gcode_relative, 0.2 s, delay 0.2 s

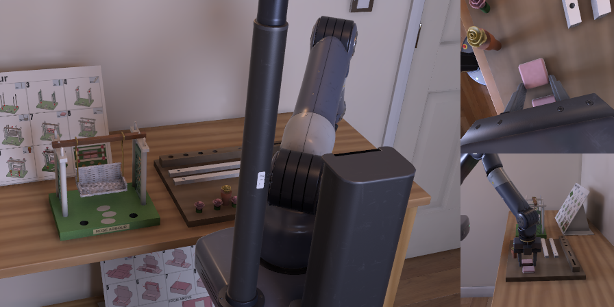R 480 -249 34, -1 27 -96, 100 1 0, 49. Base. Camera -956 584 1021, 80 -34 -49, -35 -93 8

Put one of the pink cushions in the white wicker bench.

G91 G1 X-1.2 Y5.9 Z27.4 A0.0 B0.0 C-3.6 S46.1
